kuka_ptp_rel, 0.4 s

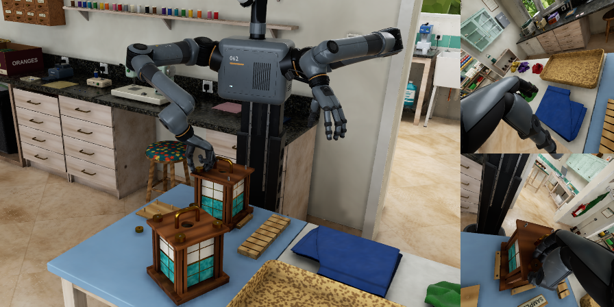R joints 79 53 -87 99 126 -64 -84, 477 -66 202, 1 -1 -100, -66 75 -2, 30, tips 16 24 123, 26 70 125, 6 70 125, -13 40 66. L joints 47 110 -37 127 -105 81 -96, 451 336 391, 0 -1 -100, -71 -70 1, 96, tips 17 13 122, 29 -106 123, 6 -107 125, -18 -107 121. Torso joints 780. Base. Camera 1789 486 824, -88 -30 -37, -33 94 3

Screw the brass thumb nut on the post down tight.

R: PTP_REL {A1 3.26, A2 -14.05, A3 -0.56, A4 -9.84, A5 -6.19, A6 -26.37, A7 -35.46}
L: PTP_REL {A1 0.29, A2 0.08, A3 0.27, A4 0.04, A5 0.35, A6 0.40, A7 -0.12}
SET_torso({t1 -2.6})
